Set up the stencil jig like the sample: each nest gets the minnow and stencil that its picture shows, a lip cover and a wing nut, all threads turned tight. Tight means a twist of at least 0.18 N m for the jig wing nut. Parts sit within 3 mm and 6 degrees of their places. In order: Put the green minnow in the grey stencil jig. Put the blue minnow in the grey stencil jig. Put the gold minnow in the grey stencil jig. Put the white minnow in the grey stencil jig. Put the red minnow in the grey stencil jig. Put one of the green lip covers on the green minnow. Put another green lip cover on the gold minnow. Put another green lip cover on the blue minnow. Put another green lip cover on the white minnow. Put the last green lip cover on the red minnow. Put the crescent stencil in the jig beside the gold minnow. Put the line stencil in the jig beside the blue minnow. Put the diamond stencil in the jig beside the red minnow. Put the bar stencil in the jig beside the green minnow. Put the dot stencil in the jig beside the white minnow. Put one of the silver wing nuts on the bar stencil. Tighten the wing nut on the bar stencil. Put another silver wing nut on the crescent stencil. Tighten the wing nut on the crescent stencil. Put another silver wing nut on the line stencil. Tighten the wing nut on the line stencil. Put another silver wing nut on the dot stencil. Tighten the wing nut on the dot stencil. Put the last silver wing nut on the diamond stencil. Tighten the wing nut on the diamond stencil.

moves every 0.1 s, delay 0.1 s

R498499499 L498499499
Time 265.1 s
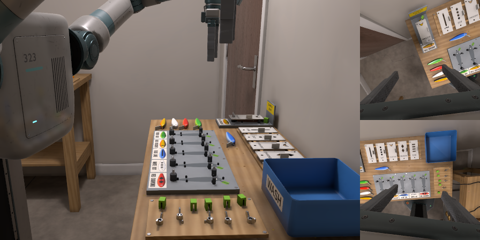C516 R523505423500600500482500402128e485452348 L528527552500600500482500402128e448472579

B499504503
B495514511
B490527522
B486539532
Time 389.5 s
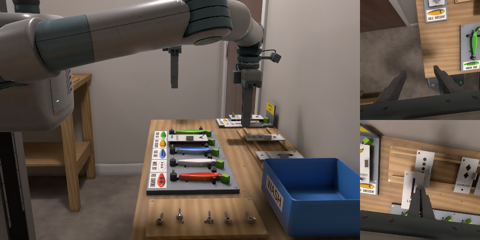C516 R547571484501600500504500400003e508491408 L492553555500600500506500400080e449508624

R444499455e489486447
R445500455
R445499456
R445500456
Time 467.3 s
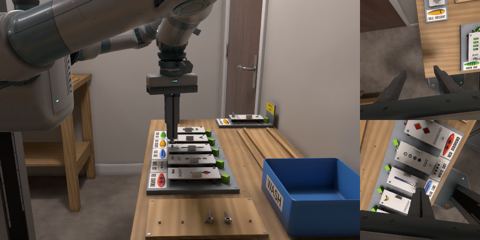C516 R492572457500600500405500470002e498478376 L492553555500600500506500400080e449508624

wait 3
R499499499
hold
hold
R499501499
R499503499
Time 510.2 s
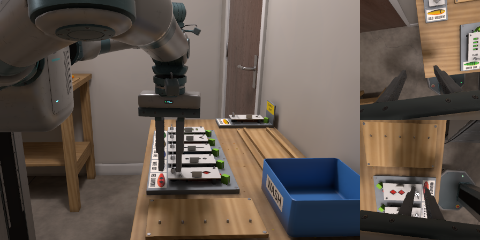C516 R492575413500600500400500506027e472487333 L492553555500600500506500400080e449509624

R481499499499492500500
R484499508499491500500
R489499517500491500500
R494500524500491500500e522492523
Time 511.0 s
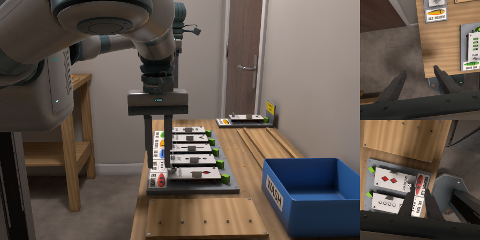C516 R486575419500600499401500486027e477485338 L492553555500600500506500400080e449509624

R517499501501492500500
R516499492501491500500
R513500482500491499500
R510500474500491499500
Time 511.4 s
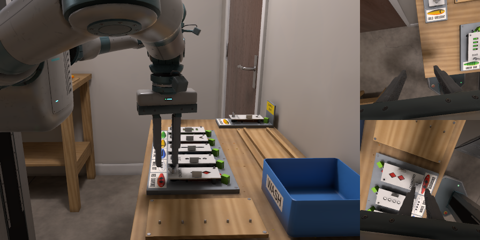C516 R491575420500600500403500477027e478485339 L492553555500600500506500400080e449509624

R507500471500492499500
R500500475500492500500e481504481
R491500482500492500500
R485499488499491500500
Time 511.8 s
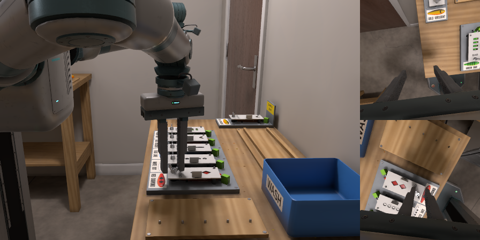C516 R494576412500600500405500467027e472488332 L492553555500600500506500400080e449509624

R482499492499491500500
R482499501499491500500
R483499512500492500500
R485500520500492500500
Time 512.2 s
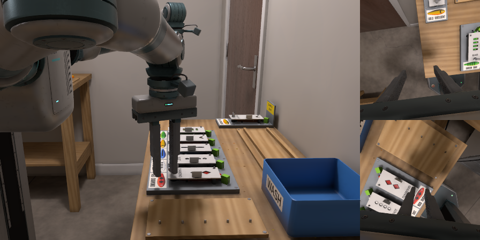C516 R489576409500600500409500458027e469488329 L492553555500600500506500400080e449509624

R487500524500492501500
R495499521500491500500
R504499516500491500500
R512499511501491500500e511497513
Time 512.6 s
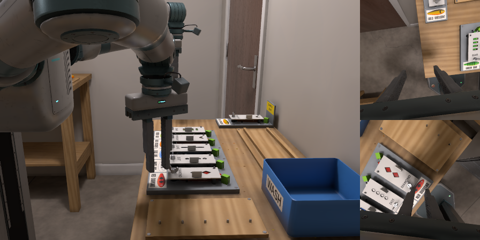C516 R486576416500600500414500450027e474487335 L492553555500600500506500400080e449509624

R515500508501491500500
R518500499501492500500
R518500489500492500500
R519500480500492500500
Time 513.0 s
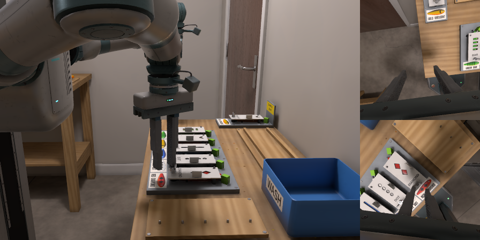C516 R490576419500600500419500441027e477486338 L492553555500600500506500400080e449509624

R517499476500491499500
R509500477500491499500
R499499480500492499500
R491499484500492500500
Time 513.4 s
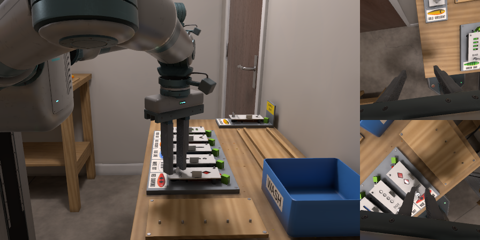C516 R496576412500600500425500433027e473489333 L492553555500600500506500400080e449509624

R487499486499492500500
R482500495499491500500
R479500505499491500500e503496503
R478500513500491500500e508494508
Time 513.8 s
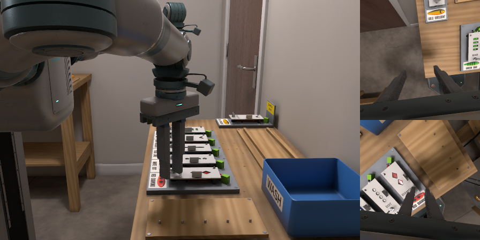C516 R493576408500600500432500427027e468490328 L492553555500600500506500400080e449509624

R479499517500492500500
R487499518500492501500
R498499517500491500500
R506500516500491501500
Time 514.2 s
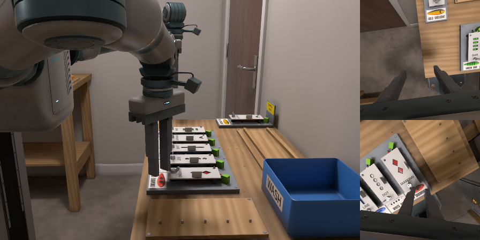C516 R486576413501600500439500421027e471488332 L492553555500600500506500400080e449509624

R511500514501491500500
R516500506501492500500
R520499498501492500500
R517499495500494500500
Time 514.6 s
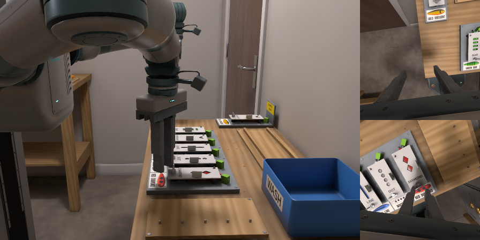C516 R489576417500600500448500415027e476488336 L492553555500600500506500400080e449509624

R512499498
hold
hold
hold
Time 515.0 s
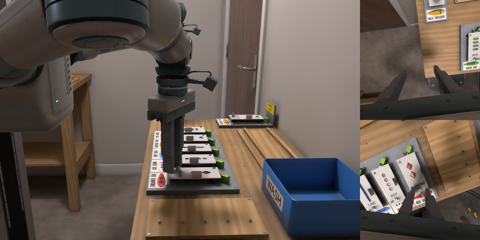C516 R494576416500600500452500412027e476489336 L492553555500600500506500400080e449509624

hold
hold
hold
R499499500500500500493
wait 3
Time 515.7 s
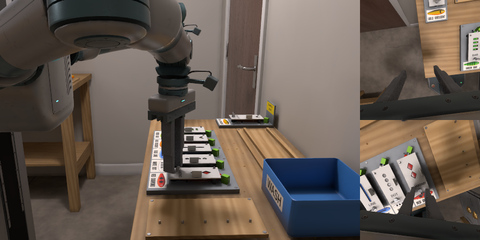C516 R494576416500600500452500412027e476489336 L492553555500600500506500400080e449509624

hold
R500500500500500499493
hold
R500500500501500500494
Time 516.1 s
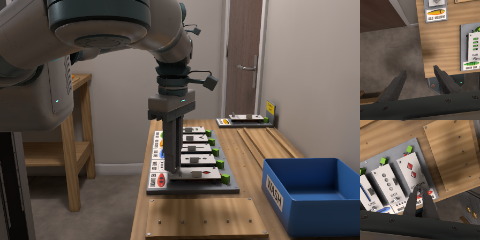C516 R494576416500600500452500412015e476488336 L492553555500600500506500400080e449509624

hold
R499499500500500500497
hold
R499499500500500499497
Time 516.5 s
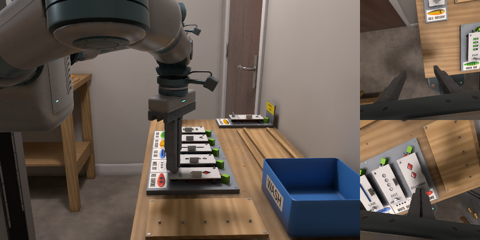C516 R494576416500600500452500412003e476489336 L492553555500600500506500400080e449509624

hold
hold
R499499500500511500504e501496503
R499499500500530500500
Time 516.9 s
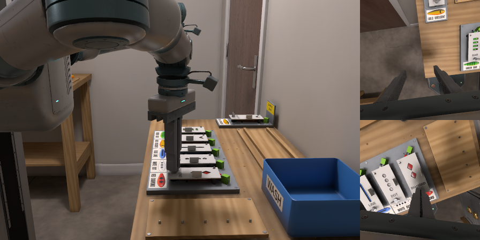C516 R494576416500600500452500412002e476489336 L492553555500600500506500400080e449509624

R499499500500548500500
R499499500500558500500e501496503
R499499500500561500500
R499499500500562500500
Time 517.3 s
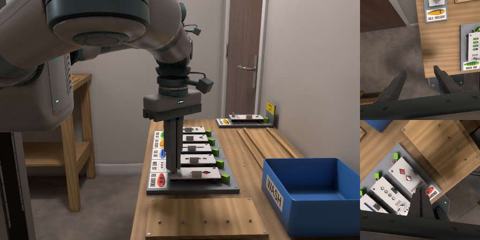C516 R494576416500600500420500441002e476488336 L492553555500600500506500400080e449509624

R499499500500553500500e500496501
R499499500500534500500
hold
hold
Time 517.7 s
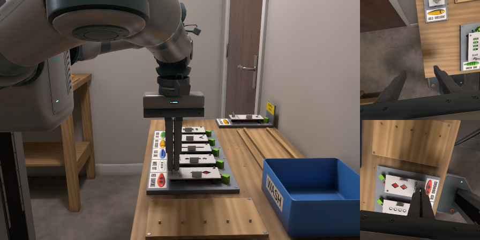C516 R494576416500600500400500495003e476486336 L492553555500600500506500400080e449509624

hold
hold
R499499500500502500513
hold
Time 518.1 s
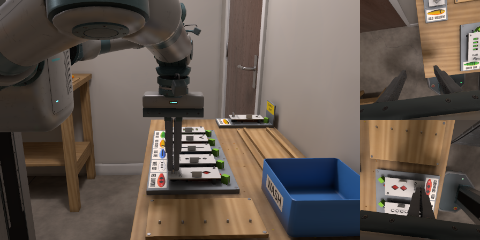C516 R494576416500600500400500499003e476486337 L492553555500600500506500400080e449509624

hold
hold
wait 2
R499492499
R499482499
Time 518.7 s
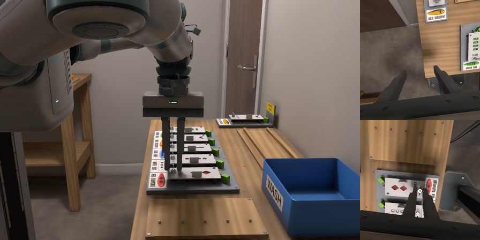C516 R494576416500600500400500501016e476486337 L492553555500600500506500400080e449509624

R499467496
R499455491500500500540
R501451477500500500540e471483482
R502454462500500500540e462490473
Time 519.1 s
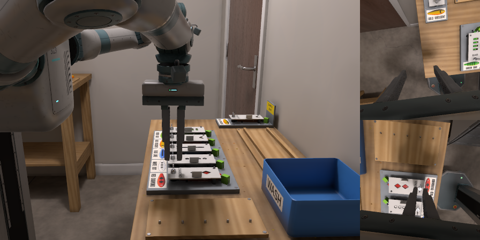C516 R495567415500600500400500501024e473482335 L492553555500600500506500400080e449509624

R503465447500500500526e455504465
R504476438e452514462
R504487433
R505493431
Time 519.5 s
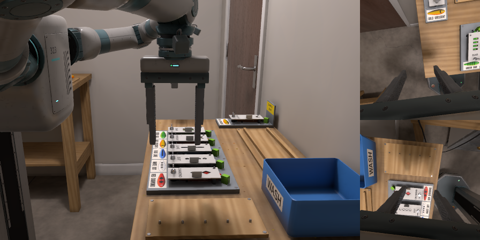C516 R496555401500600501400500501080e458482324 L492553555500600500506500400080e449509624

R505497431
R505499431
R505500433e463524480
R504500437
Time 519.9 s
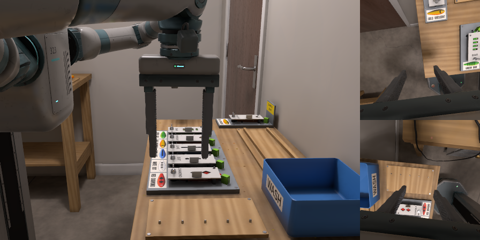C516 R498553378500600501400500501080e443492313 L492553555500600500506500400080e449509624

R503500449
R502500463
R501500479
hold
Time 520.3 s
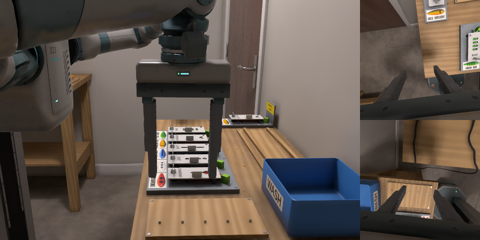C516 R500553360500600501400500501080e433498308 L492553555500600500506500400080e449508624

hold
hold
hold
hold
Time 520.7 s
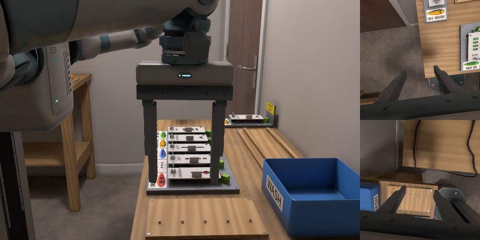C516 R500553358500600500400500501080e432499308 L492553555500600500506500400080e449508624

hold
R499499501
hold
hold
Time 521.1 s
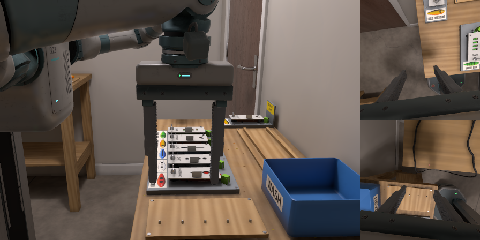C516 R500553358500600500400500501080e432499308 L492553555500600500506500400080e449508624

hold
hold
hold
hold
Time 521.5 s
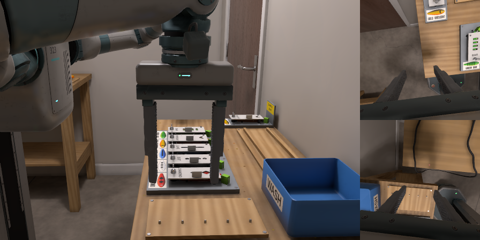C516 R500553358500600500400500501080e432499308 L492553555500600500506500400080e449508624

done
